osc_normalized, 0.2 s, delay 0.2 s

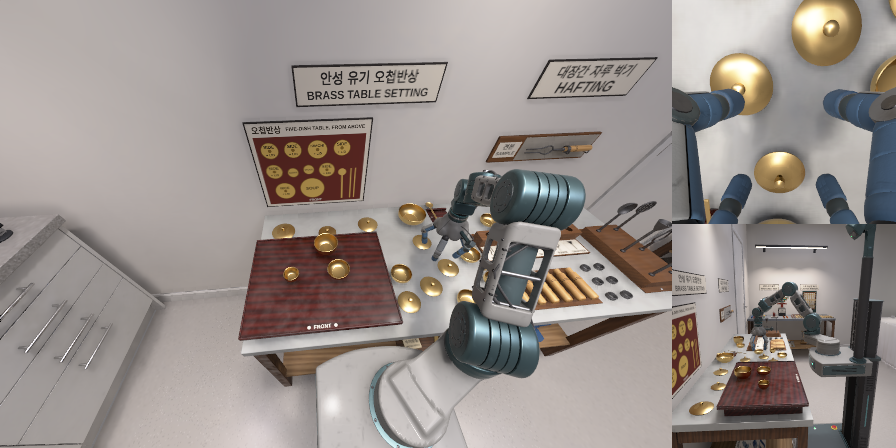R 501 -285 109, -1 1 -100, 66 75 0, 95, tips 0 -57 158, 57 0 157, 0 57 158, -57 0 157. Base. Camera 20 155 782, 69 -6 -72, -9 -100 0

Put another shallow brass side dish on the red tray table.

[0.030, -0.289, -0.070, 0.008, 0.004, -0.016, -0.19, 0.000, 0.000, 0.000, 0.000, 0.000, 0.000, 0.000, 0.000, 0.000, 0.000, 0.000, 0.000, 0.000, 0.000, 0.000]
